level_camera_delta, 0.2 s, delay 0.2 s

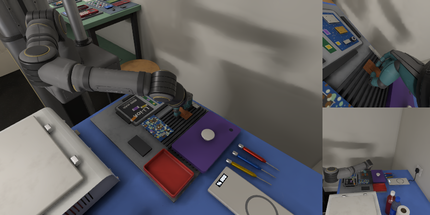R 57 485 450, 0 100 0, 68 0 74, 10, tips 14 23 91, 15 55 91, 5 36 62. Base. Camera 501, -2 71 70, 100 3 0

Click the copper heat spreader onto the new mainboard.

R500500500500500500492t500503500i501492500m500500500 B500500500
